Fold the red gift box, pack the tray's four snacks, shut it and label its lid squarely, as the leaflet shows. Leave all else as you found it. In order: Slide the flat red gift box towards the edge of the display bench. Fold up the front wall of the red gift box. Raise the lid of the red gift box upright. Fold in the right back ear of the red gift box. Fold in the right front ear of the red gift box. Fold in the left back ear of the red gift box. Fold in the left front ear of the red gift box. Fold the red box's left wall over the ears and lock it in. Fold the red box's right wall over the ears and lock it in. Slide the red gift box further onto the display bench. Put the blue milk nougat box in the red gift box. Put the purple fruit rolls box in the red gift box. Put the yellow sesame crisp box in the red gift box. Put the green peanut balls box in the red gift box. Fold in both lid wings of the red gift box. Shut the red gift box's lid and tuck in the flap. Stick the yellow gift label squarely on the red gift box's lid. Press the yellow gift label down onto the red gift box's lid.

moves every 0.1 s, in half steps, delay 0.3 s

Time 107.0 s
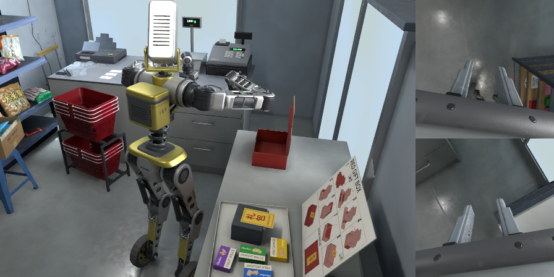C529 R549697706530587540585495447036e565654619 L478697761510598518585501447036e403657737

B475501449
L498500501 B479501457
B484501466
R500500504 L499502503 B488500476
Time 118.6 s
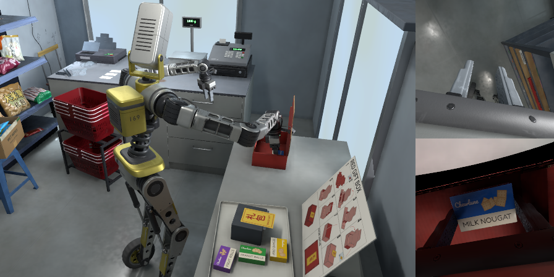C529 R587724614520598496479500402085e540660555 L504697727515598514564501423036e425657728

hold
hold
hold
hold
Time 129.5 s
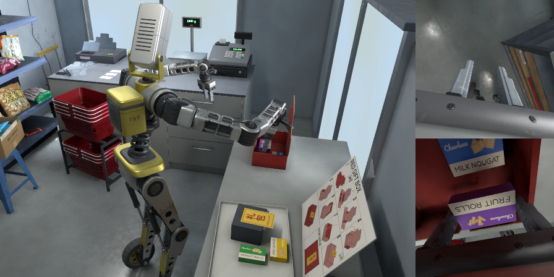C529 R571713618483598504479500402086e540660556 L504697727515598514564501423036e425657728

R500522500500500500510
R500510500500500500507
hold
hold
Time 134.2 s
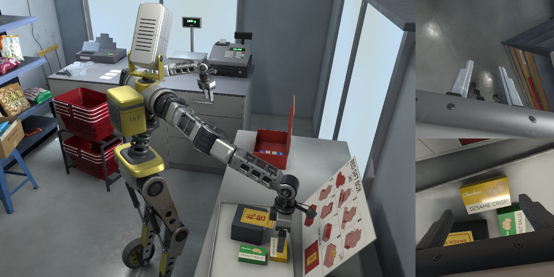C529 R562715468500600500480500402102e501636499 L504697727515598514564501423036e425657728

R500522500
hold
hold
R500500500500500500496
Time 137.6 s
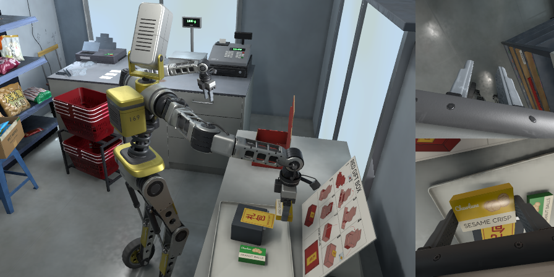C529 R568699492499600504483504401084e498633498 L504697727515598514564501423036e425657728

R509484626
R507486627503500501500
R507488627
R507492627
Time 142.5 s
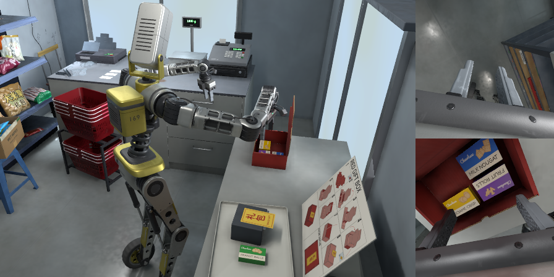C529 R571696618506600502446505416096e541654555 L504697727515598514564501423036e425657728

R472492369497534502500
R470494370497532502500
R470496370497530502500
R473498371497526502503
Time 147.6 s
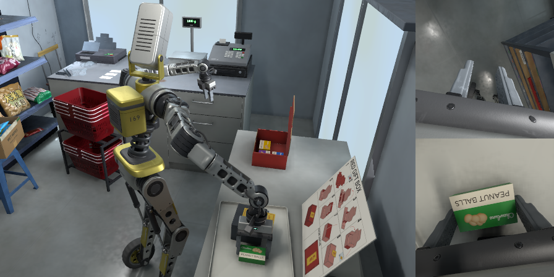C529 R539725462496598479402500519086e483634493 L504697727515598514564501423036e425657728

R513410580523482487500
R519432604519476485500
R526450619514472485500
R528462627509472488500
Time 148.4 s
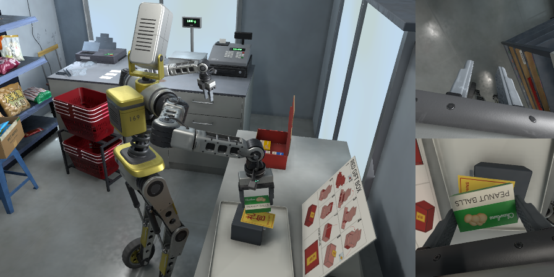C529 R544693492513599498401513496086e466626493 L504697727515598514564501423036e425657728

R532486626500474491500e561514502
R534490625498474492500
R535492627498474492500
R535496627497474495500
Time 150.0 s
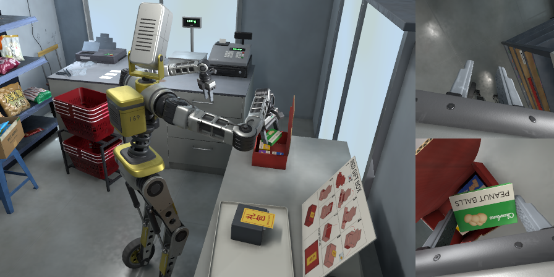C529 R575690604527596505439521424086e535651535 L504697727515598514564501423036e425657728

R548548593481460506500
R538542568484468504500
R526528543490478503500
R514516517497488502500
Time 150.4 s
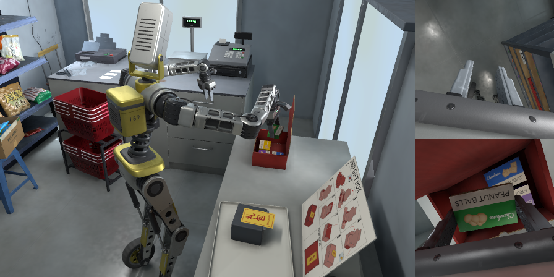C529 R585697629523597501462510408086e542654564 L504697727515598514564501423036e425657728

hold
hold
R500500500500500500500
hold
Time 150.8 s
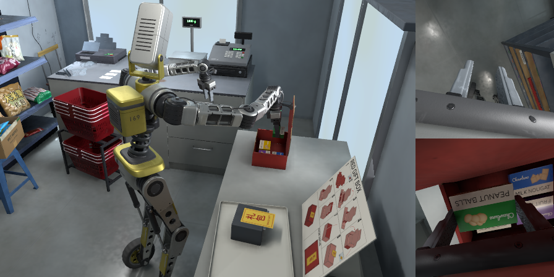C529 R591704640520598496478500402086e540654582 L504697727515598514564501423036e425657728

R500502500
R503512498
R508528498
R508550498
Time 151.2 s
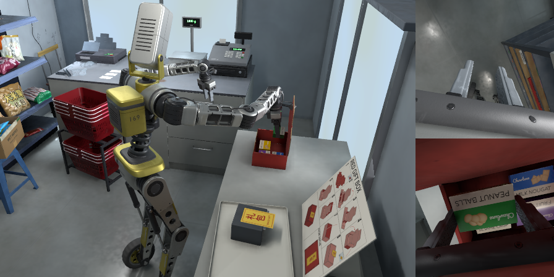C529 R591704640520598496479500402086e540654582 L504697727515598514564501423036e425657728

R506564499e494522510
R504566500e493520508
R502562499
R500548500
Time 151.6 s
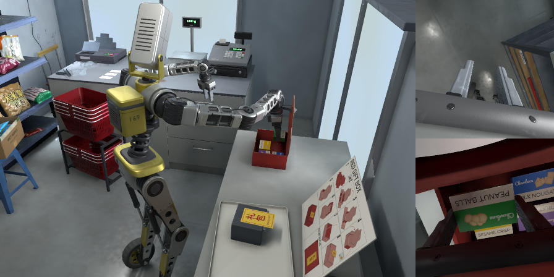C529 R592710639520598496479500402086e540656582 L504697727515598514564501423036e425657728

R498532501
R500520500
R500514500500500500510
R500508500500500500507
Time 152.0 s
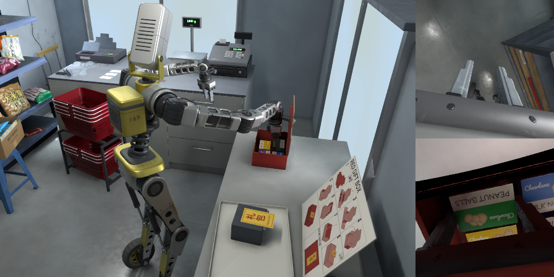C529 R593724639520598496479500402086e538661585 L504697727515598514564501423036e425657728

hold
hold
hold
hold
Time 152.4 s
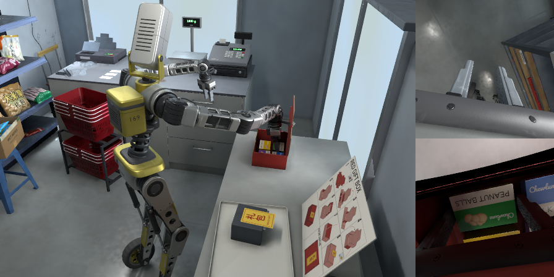C529 R593727639520598496479500402093e537663585 L504697727515598514564501423036e425657728

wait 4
R497482499
R496458500
R494428501
R491406500499498498500
R487392501500490491500
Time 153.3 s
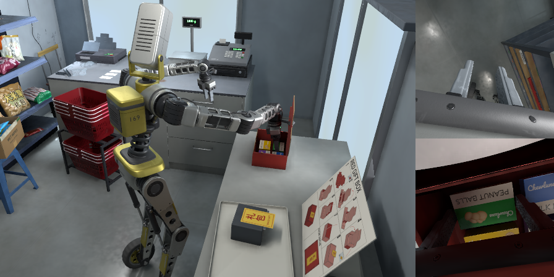C529 R592724639520598496479500402093e538662585 L504697727515598514564501423036e425657728

R480388497499480482500e516454452
R472386495499468473500
R466386492499460466500
R461386492501456465500
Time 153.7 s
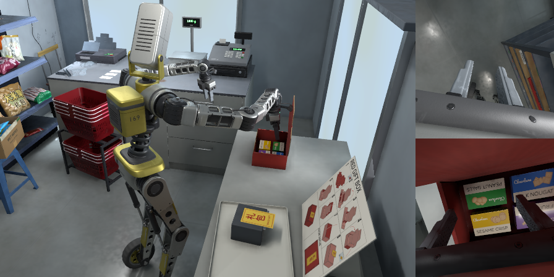C529 R590703639526597497484501401093e541655579 L504697727515598514564501423036e425657728

R458388491502454467500
R455388489505454468500e497464437
R454390487507454471500e492462438
R457394485508456477500e489466440
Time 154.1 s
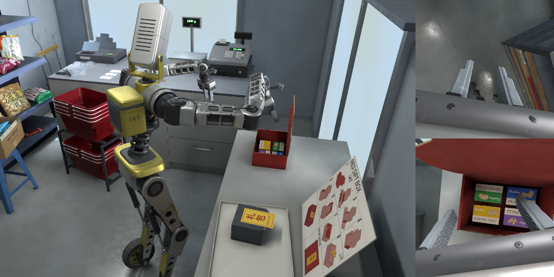C529 R582678638548587509515502401093e543646565 L504697727515598514564501423036e425657728

R462406485508462482500
R470430487507472487500
R482456492505482493500
R491480496
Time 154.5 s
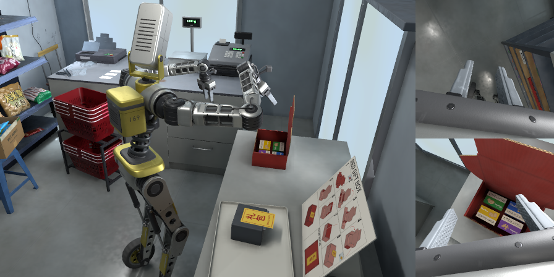C529 R572654634559575531547500412093e542639551 L503697727515598514564501423036e425657728

R497496499500498500500
hold
hold
hold
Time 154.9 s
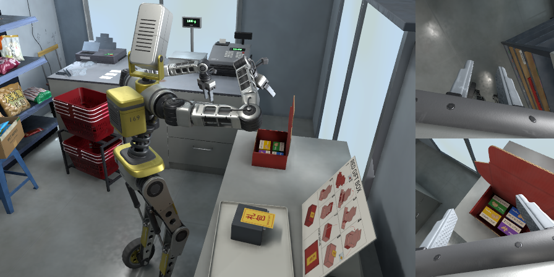C529 R568646632558570540557500418093e540637545 L504697727515598514564501423036e425657728

hold
B501500503
B505500510
B511500520
R502500503 B517500530
L499502503 B521501540
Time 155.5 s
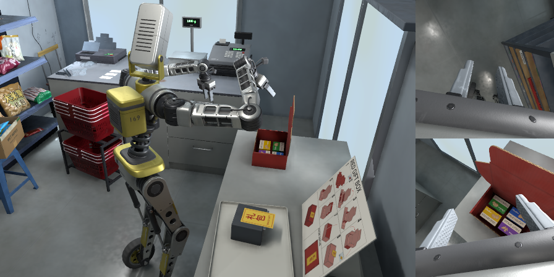C529 R568646633558571541557500418093e540637545 L503697728515598514564501423036e425657728

R499500503 B526501549
B530502557
B534502564
L499502503 B536502570
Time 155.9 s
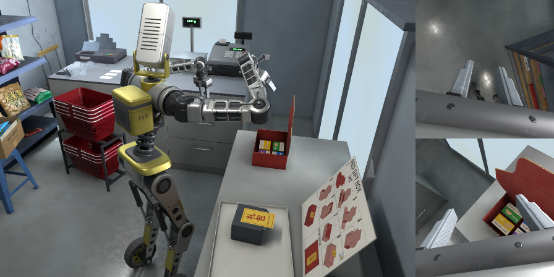C529 R571646653554571546565500424093e550637559 L496697740514598516572501430036e419657731

R499500503 B538503574
B540503577
B541503578
L500500500 B541503578
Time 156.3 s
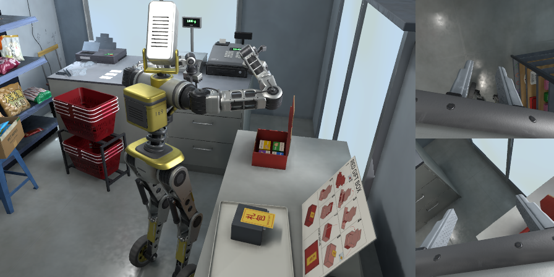C529 R570646691543571556579500439093e568637593 L479697761510598518584501446036e406657737

B540503577
B538503574
B536502570
B534502564
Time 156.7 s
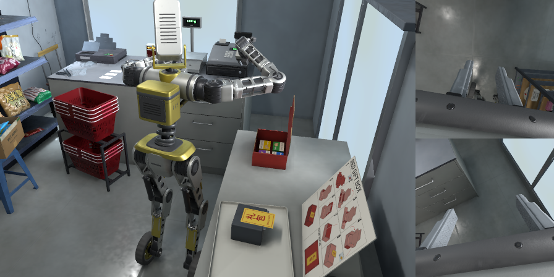C529 R559646735529571565591500459093e580637639 L454697781506598520595501468036e388657740

B530502557
B526501549
B521501541
L502498499 B516501531
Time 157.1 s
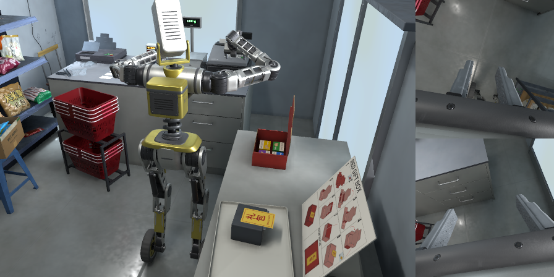C529 R541646770515571569598500479093e581637682 L428697793501598521599501488036e372657739

R501500497 L502500499 B511500521
R503500496 L502500499 B505500511
R505500497 L504498500 B501500501
B500500492
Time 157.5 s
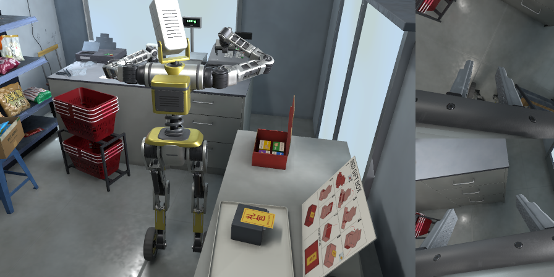C529 R528646787507571570600500491093e577637708 L413697797499598521600501500036e363657737

L500500500 B500500486
B500500480
L500500500 B500500473
B500500466
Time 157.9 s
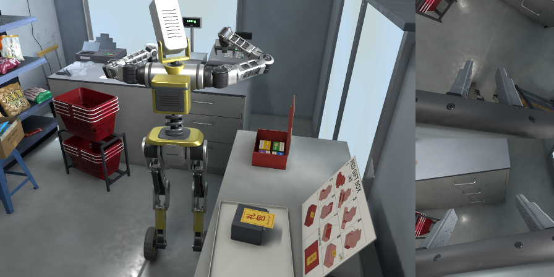C529 R529646787507571570600500490093e577637710 L414697798499598521600501499036e363657738

R502500499 L503500501 B500500460
R502500499 B500500455
B501500449
B501500444
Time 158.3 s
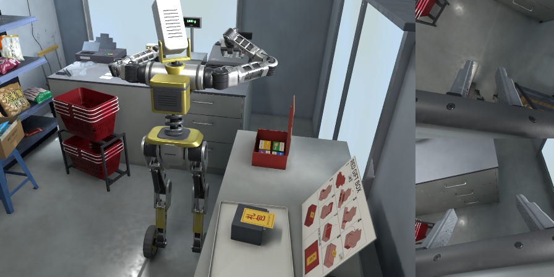C529 R540646780513571570598500481093e581637700 L427697802501598521600501490036e369657745

R502500499 B500500439
B500500434
L502498499 B500500430
B500500427
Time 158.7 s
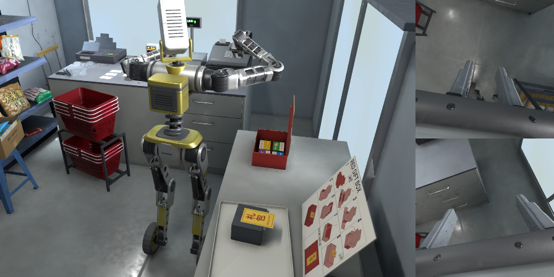C529 R558646766524571566594500466093e585637681 L450697805504598520597501474036e384657758

B500500424
B500500421
B500500419
B500500418
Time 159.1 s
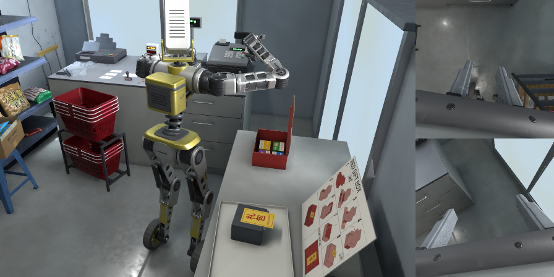C529 R579646741538571560584500446093e587637653 L482697804508598519589501454036e406657772

B500500417
B501500417
B501500417
B500500417
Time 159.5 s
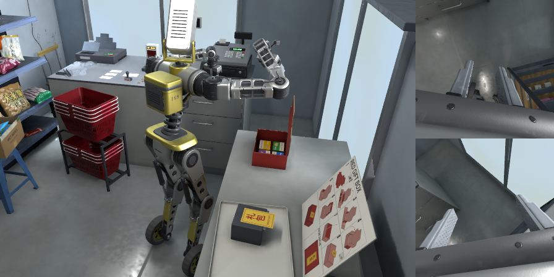C529 R595646709552571548568500427093e581637622 L517697793513598516575501433036e435657782

B500500419
B500500421
R500500500 B500500423
B500500426
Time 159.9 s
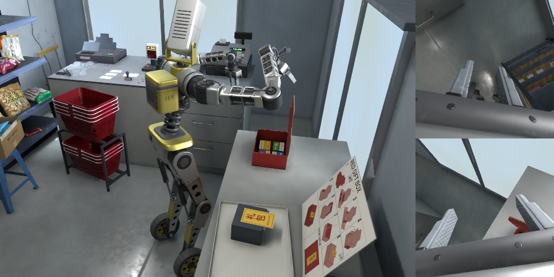C529 R603646673562571534548500412093e567637592 L549697774516598512555501417036e467657784

B500500430
B500500434
B500500438
B500500443
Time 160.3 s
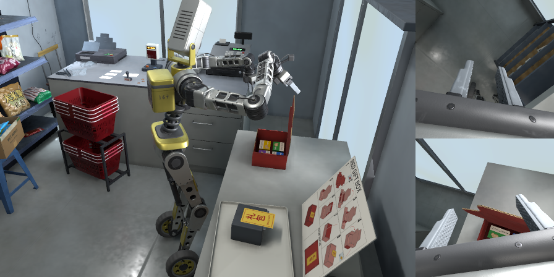C529 R602646639568571518526500403093e548637569 L573697750519598508534501406036e496657778

R501500502 L498500501 B500500448
B501500454
B501500460
B500500465
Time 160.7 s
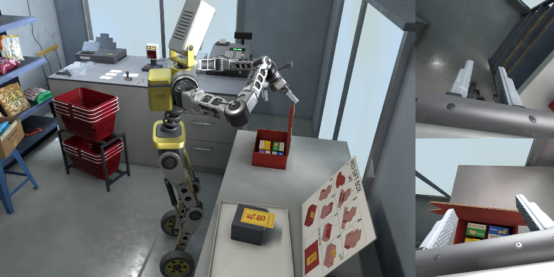C529 R595646613571571506508500400093e529637553 L587697728520598505516501401036e518657769

B500500471
L498500501 B500500478
R501500502 B500500486
R502500503 L500500504 B500500492
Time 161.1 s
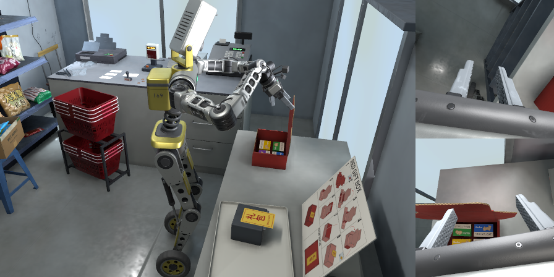C529 R589646597571571497496500400093e515637545 L595697712521598502504501400036e531657761

L499500503
L500500500
hold
hold
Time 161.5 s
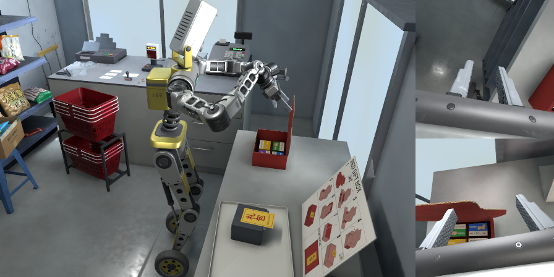C529 R587646593571571494492500400093e509637543 L596697707521598501500501400036e536657758

R498512492500490500500 L506492490499512498500
R497526483498474501495 L512482477499528494503
R496544472498452501500 L517468461496550489500
R496556468497432502491 L523460451493568483504
R496558468496424500500 L522462449489576481500
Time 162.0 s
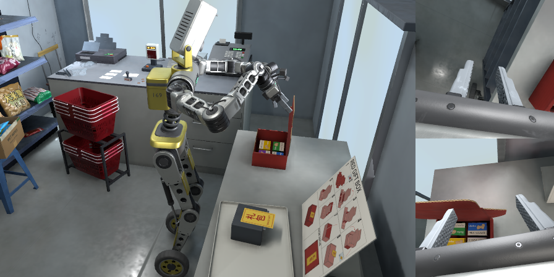C529 R587648592570571498497500400093e508637542 L597696706522598499494501400038e536657757

R497552470495424498487 L519468452487578482506
R500550472494424497500 L517470453483576482500
R503550473494422497490 L515470453480576481503
R504560475494422497500 L514472451479576482500
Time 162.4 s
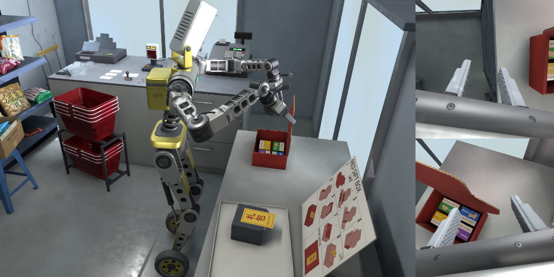C529 R586659585563572530546497411067e494644535 L602688695529594480446499416049e537655756

R506568478494422497500 L516472447475580484500
R505560488495434498500e560516528 L513478442476582486500
R503542498496454500500 L512484440478582485500
R503520501496474497500 L507492448480568486500
